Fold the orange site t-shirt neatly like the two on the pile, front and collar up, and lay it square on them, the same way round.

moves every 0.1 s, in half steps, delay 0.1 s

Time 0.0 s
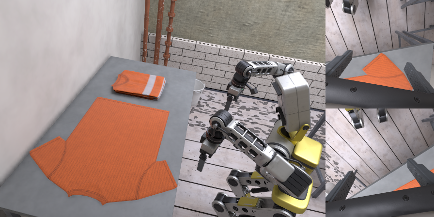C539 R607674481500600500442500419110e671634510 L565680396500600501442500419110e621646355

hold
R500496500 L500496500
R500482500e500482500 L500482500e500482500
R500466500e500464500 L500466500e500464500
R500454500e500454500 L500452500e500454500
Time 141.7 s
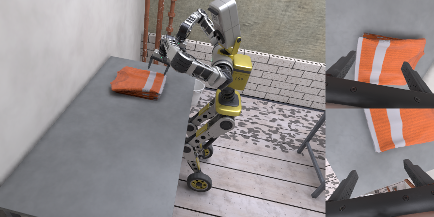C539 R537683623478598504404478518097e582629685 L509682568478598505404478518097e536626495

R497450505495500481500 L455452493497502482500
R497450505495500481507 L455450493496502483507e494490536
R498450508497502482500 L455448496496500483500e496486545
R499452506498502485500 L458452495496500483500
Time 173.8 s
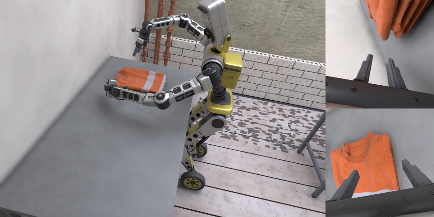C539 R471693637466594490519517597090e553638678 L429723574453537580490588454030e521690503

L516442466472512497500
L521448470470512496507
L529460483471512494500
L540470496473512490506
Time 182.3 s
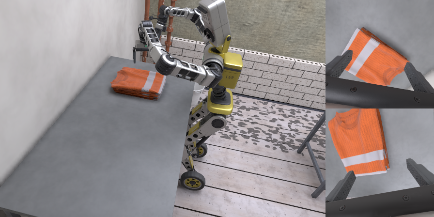C539 R507669644481596480519524595108e576632693 L492667563501600501402501480110e519633499

R506496501
L498500499500500500500
hold
hold
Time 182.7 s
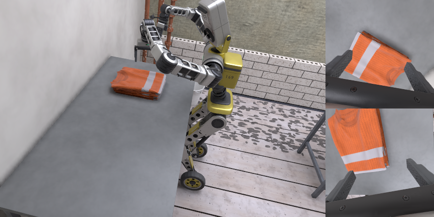C539 R508668644482596479519524595108e578632694 L493665563500600500401500485110e520631499

hold
hold
hold
hold
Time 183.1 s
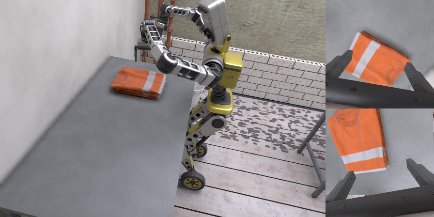C539 R508668644482596479519524595108e578632694 L493665563500600500401500485110e520631499

hold
hold
hold
hold
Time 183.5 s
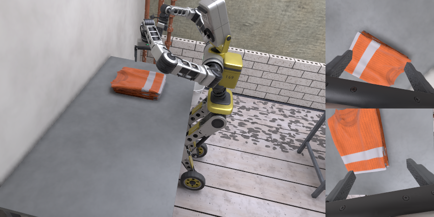C539 R508668644482596479519524595108e578632694 L493665563500600500401500485110e520631499

done
